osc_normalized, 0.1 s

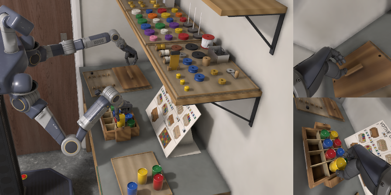R 537 -146 942, 0 -1 -100, 68 73 0, 25, tips 14 18 124, 14 72 125, 6 45 63, -10 43 56, -22 42 51. L 710 421 949, 0 0 -100, -100 -9 0, 16, tips 15 -32 124, 23 -63 125, 6 -62 125, -10 -40 66, -21 -39 60. Base. Camera 269 -1533 2026, 23 80 -56, 97 -24 5

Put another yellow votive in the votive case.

[0.002, 0.000, -0.068, 0.000, 0.000, 0.000, 0.78, 0.000, 0.000, 0.000, 0.000, 0.000, 0.000, 0.000, 0.000, 0.000, 0.000, 0.000, 0.000, 0.000, 0.000, 0.000, 0.000, 0.000, 0.000, 0.000, 0.000, 0.000, 0.67, 0.000, 0.000, 0.000, 0.000, 0.000, 0.000, 0.000, 0.000, 0.000, 0.000, 0.000, 0.000, 0.000, 0.000, 0.000, 0.000, 0.000, 0.000]
